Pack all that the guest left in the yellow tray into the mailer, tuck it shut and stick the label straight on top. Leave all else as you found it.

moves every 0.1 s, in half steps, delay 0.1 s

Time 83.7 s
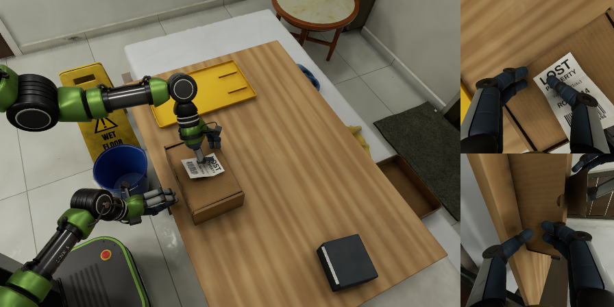C557 R462723350584538539534407516014t500484645i512515647m488515647e395658253 L493709384543590503477514404030t500524646i512477647m488477647e391646375

hold
Lt500511502
R502500500
hold
hold
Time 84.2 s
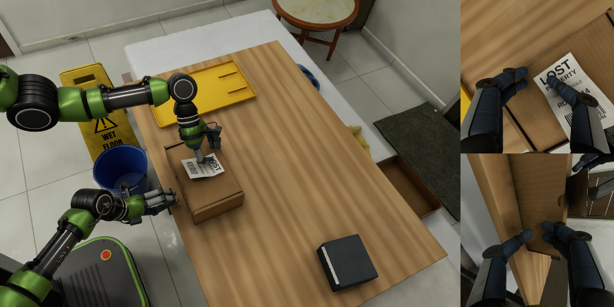C557 R463723350584538540534407516014t500484645i512515647m488515647e395658253 L493710384543590503477514404030t500524645i512477647m488477647e391646375

R510500506500502500500 L500516498512520502500
R518500510 L502512494520538504500
R522500512 L500510490524544504500t500510503
R522500512 L492508484522540504500
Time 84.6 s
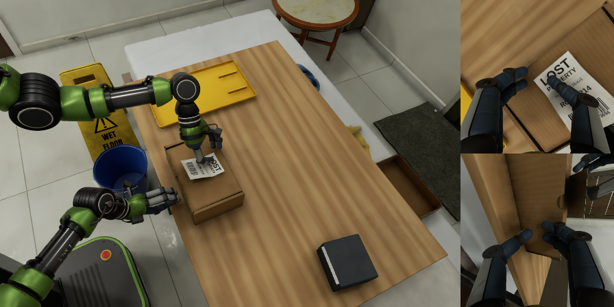C557 R465723351584538539534407516014t500484645i512515647m488515647e396658255 L494709384543590503460521411030t500524645i512477647m488477647e394644375

R514500508 L476510476514526502500
R508498504 L460512470508516502500
L446512464
R500498500 L440512460t500513503
